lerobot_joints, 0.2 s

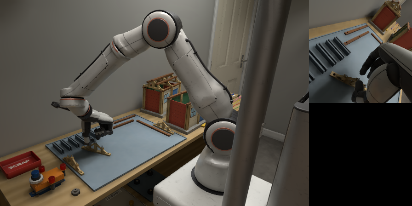R joints -26 30 104 -62 72 106, 598 117 59, 0 0 -100, 29 -96 0, 7, tips 25 46 154, 25 87 156, 9 62 104, -14 57 93, -30 56 84. Torso joints 580. Base. Camera -208 623 616, 63 -69 -36, -73 -68 4
{"j1.pos": -26.4, "j2.pos": 30.1, "j3.pos": 103.8, "j4.pos": -62.5, "j5.pos": 71.9, "j6.pos": 106.1, "grip.pos": 5, "thumb_x.pos": 24.6, "thumb_y.pos": 46.1, "thumb_z.pos": 153.8, "index_x.pos": 25.1, "index_y.pos": 87.3, "index_z.pos": 155.8, "middle_x.pos": 9.2, "middle_y.pos": 61.9, "middle_z.pos": 104.4, "ring_x.pos": -14.0, "ring_y.pos": 57.1, "ring_z.pos": 93.2, "little_x.pos": -30.2, "little_y.pos": 55.7, "little_z.pos": 84.3, "t1.pos": 580.0, "forward.pos": 0.0, "left.pos": 0.0, "turn_left.pos": 0.0}

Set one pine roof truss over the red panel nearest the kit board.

{"j1.pos": -26.4, "j2.pos": 32.2, "j3.pos": 104.1, "j4.pos": -62.7, "j5.pos": 69.7, "j6.pos": 108.9, "grip.pos": 0, "thumb_x.pos": 25.6, "thumb_y.pos": 54.0, "thumb_z.pos": 150.8, "index_x.pos": 26.1, "index_y.pos": 79.3, "index_z.pos": 152.8, "middle_x.pos": 9.2, "middle_y.pos": 61.9, "middle_z.pos": 100.4, "ring_x.pos": -14.0, "ring_y.pos": 58.0, "ring_z.pos": 89.2, "little_x.pos": -30.2, "little_y.pos": 55.7, "little_z.pos": 80.3, "t1.pos": 580.0, "forward.pos": -0.1, "left.pos": 0.0, "turn_left.pos": 0.0}
